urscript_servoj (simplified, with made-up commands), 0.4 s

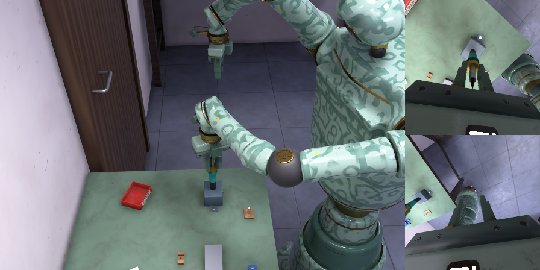R joints 147 -11 130 124 36 55 115, 331 -420 1083, 0 0 -100, -48 -88 0, 32. L joints 83 -12 -89 63 111 -107 24, 450 -123 954, 1 1 -100, -100 -7 -1, 23. Torso joints 362. Base. Camera 714 790 1932, -19 -72 -67, -96 28 -4
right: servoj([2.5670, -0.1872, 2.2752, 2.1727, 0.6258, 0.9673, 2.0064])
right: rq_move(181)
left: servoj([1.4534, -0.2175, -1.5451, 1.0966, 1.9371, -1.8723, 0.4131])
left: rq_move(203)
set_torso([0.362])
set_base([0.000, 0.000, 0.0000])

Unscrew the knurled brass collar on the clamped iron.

right: servoj([2.5663, -0.1839, 2.2743, 2.1708, 0.6251, 0.9673, 2.0053])
left: servoj([1.5154, -0.2198, -1.6348, 1.1046, 1.9906, -1.7717, 1.2579])
left: rq_move(255)
